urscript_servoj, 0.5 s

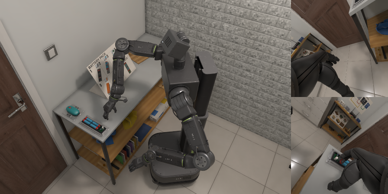R joints 98 23 -126 108 45 -38 72, 488 0 852, -1 -4 -100, 77 64 -3, 64, tips 12 1 104, 20 77 105, 5 78 105, -8 34 56, -18 32 50. L joints -37 58 -5 123 13 -43 49, 333 334 729, 0 0 -100, -100 0 0, 81, tips 13 10 103, 18 -89 104, 3 -89 105, -11 -90 102, -24 -88 86. Torso joints 711. Base. Camera 341 1010 2116, -6 -67 -74, -99 10 -1
servoj([1.7072, 0.4029, -2.1922, 1.8798, 0.7857, -0.6639, 1.2617]) # right
rq_move(54) # right
set_thumb([0.012, 0.001, 0.104]) # right
set_index([0.020, 0.077, 0.105]) # right
set_middle([0.005, 0.078, 0.105]) # right
set_ring([-0.008, 0.034, 0.056]) # right
set_little([-0.018, 0.032, 0.050]) # right
servoj([-0.6427, 1.0171, -0.0900, 2.1519, 0.2221, -0.7428, 0.8469]) # left
rq_move(0) # left
set_thumb([0.013, 0.010, 0.103]) # left
set_index([0.018, -0.089, 0.104]) # left
set_middle([0.003, -0.089, 0.105]) # left
set_ring([-0.011, -0.090, 0.102]) # left
set_little([-0.024, -0.088, 0.086]) # left
set_torso([0.711])
set_base([0.000, 0.000, 0.0000])

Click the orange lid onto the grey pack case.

servoj([1.7076, 0.4078, -2.1912, 1.8863, 0.7805, -0.6665, 1.2650]) # right
set_thumb([0.013, 0.001, 0.104]) # right
set_index([0.020, 0.078, 0.105]) # right
set_ring([-0.008, 0.034, 0.055]) # right
set_little([-0.017, 0.032, 0.049]) # right
servoj([-0.6478, 1.0152, -0.0869, 2.1569, 0.2173, -0.7450, 0.8485]) # left
set_base([-0.059, -0.086, -0.1193])
